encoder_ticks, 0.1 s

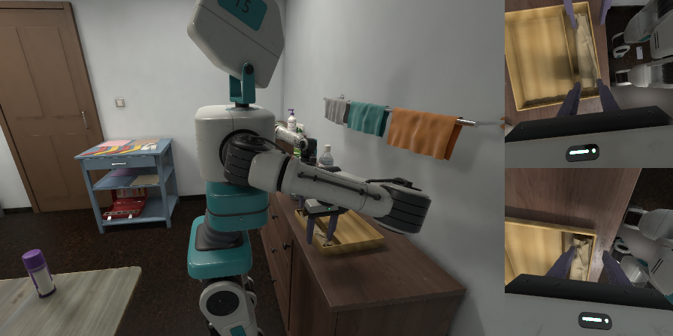R joints 77 28 -101 117 -108 73 -1, 332 -43 42, -1 12 -99, -100 -5 0, 68. L joints 73 55 -90 121 -93 68 -24, 350 137 79, -8 -32 -94, -100 -3 9, 40. Torso joints 398. Base. Camera -10 -725 588, 14 93 -35, 99 -15 -2
2923,2368,900,3384,817,2884,2037,68,2880,2677,1021,3424,986,2818,1773,40,398,0,0,2048

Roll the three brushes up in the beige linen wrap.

2925,2369,902,3387,824,2886,2033,68,2880,2677,1021,3424,986,2818,1772,40,398,0,0,2048
